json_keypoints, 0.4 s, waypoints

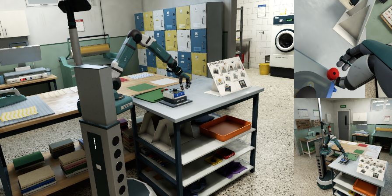R 592 -245 118, 0 0 -100, 90 -44 0, 23, tips 10 27 124, 24 64 125, 6 66 125. Base. Camera -1037 -1170 624, 74 60 -29, 61 -79 -8
{"arm": {"points": [592.9, -245.2, 238.0, 572.9, -235.4, 118.1, 611.8, -254.5, 117.9], "thumb": [10.5, 26.8, 124.3], "index": [23.8, 64.0, 124.9], "middle": [5.8, 66.0, 125.1]}, "base": [0.0, 0.0, 0.000]}

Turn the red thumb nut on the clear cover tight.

{"arm": {"points": [593.7, -206.7, 237.6, 574.6, -199.0, 117.7, 612.0, -214.5, 117.6], "thumb": [17.1, 29.4, 124.4], "index": [24.0, 65.4, 125.4], "middle": [6.8, 65.2, 125.2]}, "base": [-0.2, 0.0, 0.001]}
